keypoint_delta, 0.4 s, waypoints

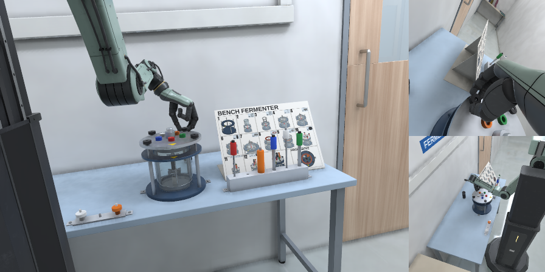R -100 220 1049, 0 100 1, 100 0 0, 17, tips 16 37 148, 32 72 149, 7 74 150, -13 52 67. Base. Camera 439, -2 24 97, 100 8 0

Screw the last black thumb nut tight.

R502500498514500501484500499t515534486i496483493m499483493r500500500 B500500500
